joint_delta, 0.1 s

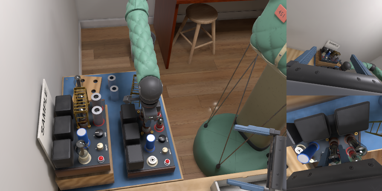R joints 79 30 -97 101 -103 79 -90, 737 -18 120, 1 0 -100, -29 -96 0, 29. L joints -32 99 30 123 6 5 -68, 735 370 518, 74 -66 -12, -57 -71 41, 110. Torso joints 783. Base. Camera 1064 509 1061, -31 -54 -78, -89 45 4

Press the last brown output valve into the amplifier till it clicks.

R497500499498497497500489 B500500500
